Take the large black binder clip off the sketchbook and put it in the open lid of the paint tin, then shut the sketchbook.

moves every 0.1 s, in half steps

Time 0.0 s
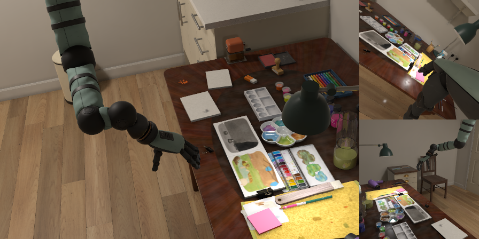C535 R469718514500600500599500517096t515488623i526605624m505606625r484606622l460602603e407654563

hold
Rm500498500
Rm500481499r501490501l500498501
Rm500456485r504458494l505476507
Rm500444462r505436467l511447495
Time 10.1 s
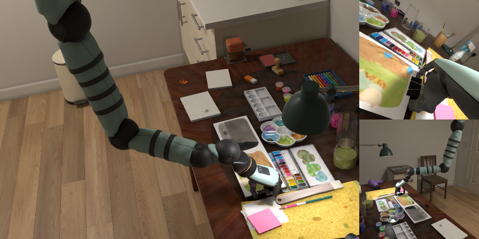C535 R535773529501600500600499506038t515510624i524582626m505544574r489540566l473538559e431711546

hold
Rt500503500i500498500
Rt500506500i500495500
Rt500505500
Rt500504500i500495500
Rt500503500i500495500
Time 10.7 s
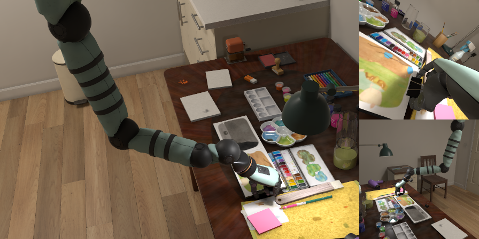C535 R535773529501600500600499506031t515515624i523578626m505544574r489540566l473538559e430711546

Rt500503500i500495500
Rt500503500i500495500
Rt500504500i500498500
Rt500506499i499493499m500500499
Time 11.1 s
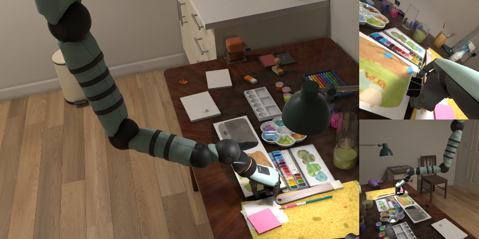C535 R535773529501600500600499506027t515517624i523574626m505544574r489540566l473538559e430711546

Rt501520496i498481495m500500497r500500497l500500498
Rt503532491i498469489
Rt504533490i498470488m500500497r500500497l500500497
Rt504534489i497467486m500500497r500500497
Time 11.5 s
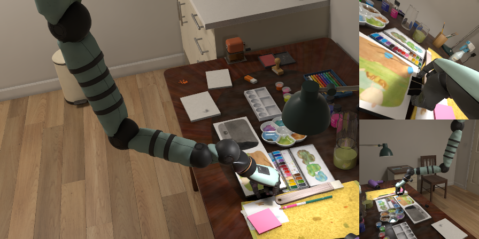C535 R535772529501600500600499506020t514522624i523570625m505544571r489540563l473538557e430711546

Rm500500497r500500497l500500498
Rt504532489m500500497l500500498
Rm500500497r500501497l500500498
R500502500499498503500
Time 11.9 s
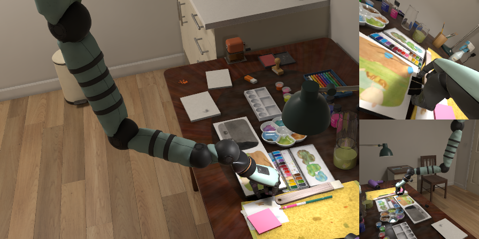C535 R535772529502600501600498506019t514523623i523570625m505544568r489540560l473538555e430711546

Rm500500497r500501497l500501498
R500502500500500500500
R496494499502500487500m500500497r500501498l500501498
R490486501504500473500
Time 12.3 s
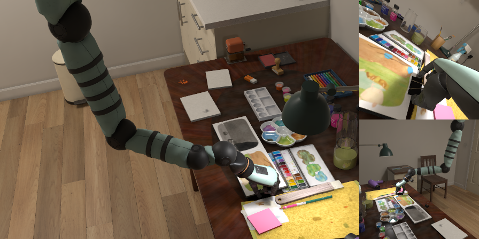C535 R535771529509600501599491506019t514524623i523571625m505544564r488542557l473539552e428712546

R486482503504500467500
R491484503502504470500t504530490m500501499r500501499l500501499
R494488506500518481500
R495492510500528494500
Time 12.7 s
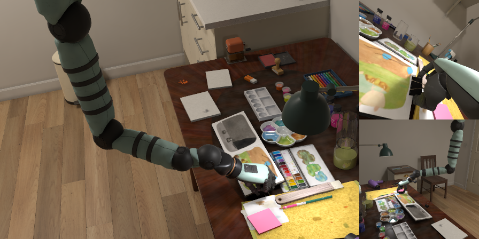C535 R533768530526597500596474497019t511525623i523571625m505545563r488543556l472540551e418713551

R497496510501520497500
R501500502t510529491l500501499
hold
hold
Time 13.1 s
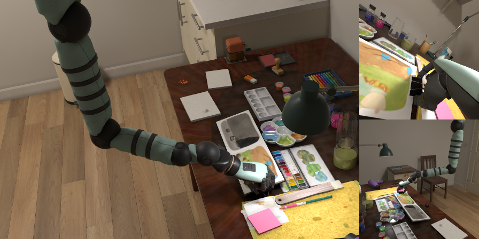C535 R533768531526596499596474491018t510525623i523571625m505545563r488543555l472540550e415713552

hold
Rt510529490
R502500499500502500500
R503504501501506502500
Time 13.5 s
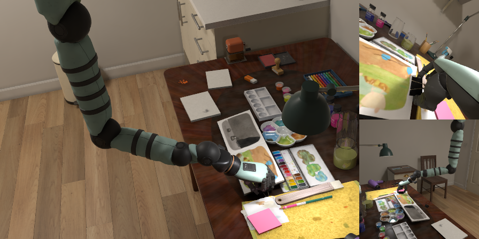C535 R533769531526597499596474491019t511525623i523571625m505545563r488543555l472540550e415713552

R505508503499510504500t511530490i497465485
R508512504501508510500
R507512502502500518500
R508512497501492523500
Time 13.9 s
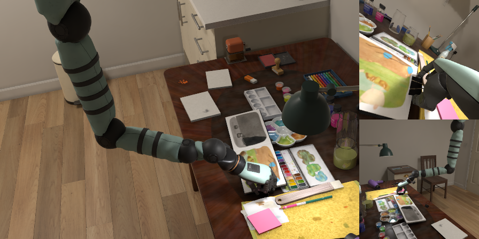C535 R534771532515599500598485490019t513524623i523571625m505545563r488543555l472540550e419713551

R506512498499486523500
R504506499499490515500
R500502500500498506500
hold
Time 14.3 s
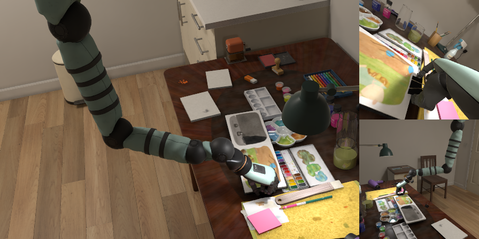C535 R535773531506600501600494495019t516524623i523571625m505545563r488543555l472540550e425712549

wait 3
Rt505530490m500499505r500499506
hold
Rm500499505r500499506
Rm500498504r500498504
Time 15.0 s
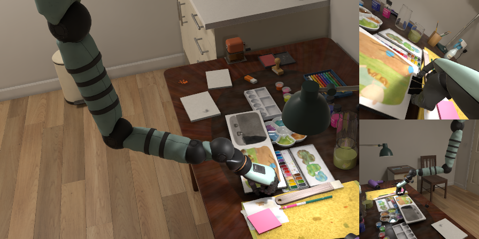C535 R535773531506600501600494495019t516524623i523571625m505544567r488542561l472540550e425712549

Rm500497503r500498504
Rm500497503r500498503
Rm500497503r500498503
hold
hold
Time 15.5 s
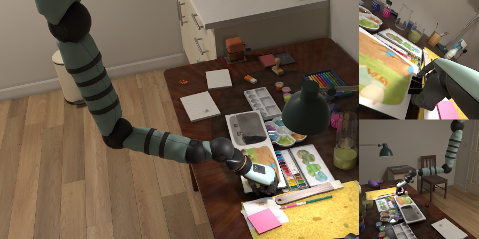C535 R535773531506600501600494495017t516524623i523571625m505539573r489538566l472540550e425712549

R497506499505500503500
R497510499510500503500
R497512497512500504500
R495516497512500504500
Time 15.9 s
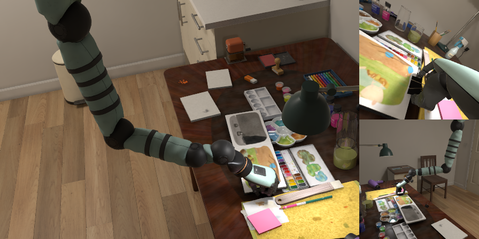C535 R535773531506600506600495495016t516524623i523571625m505539573r489538566l472540550e427712547

R495520497512500504500
R493522498515500506500
R491526499515500506500m500498504r500498503
R489530499515500508500
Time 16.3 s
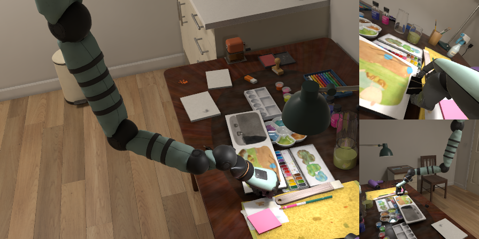C535 R535773531505599516600496495016t517524623i523570625m505539573r489538565l472540550e430711545

R489534498515500508500r500499505
R487536498517502507500m500499505r500500506
R485536499m500500506r500501507
Rm500501507r500502508
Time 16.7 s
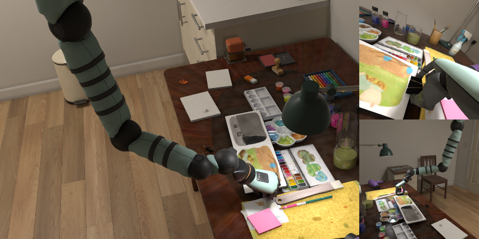C535 R535773531504597523600497495015t518524623i523570625m505537574r489536567l472540550e432710542

hold
hold
R486536496515500508500
R487536492522500507500
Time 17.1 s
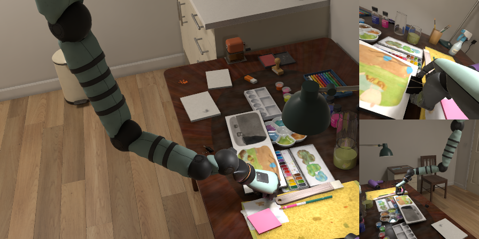C535 R535773531503597524600498495014t518524623i523570625m505536575r489536568l472540550e433710541

R485536486
R485536482512502504500
R485536482
R483536482
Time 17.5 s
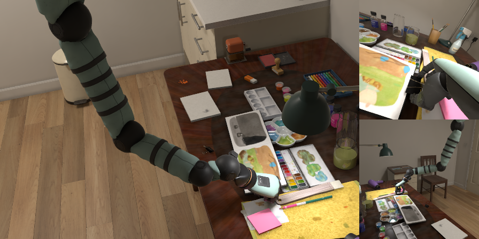C535 R536773529504595530600498495014t518524623i523570625m505536575r489536568l472540550e435709539

R484536484
R483536482
hold
hold
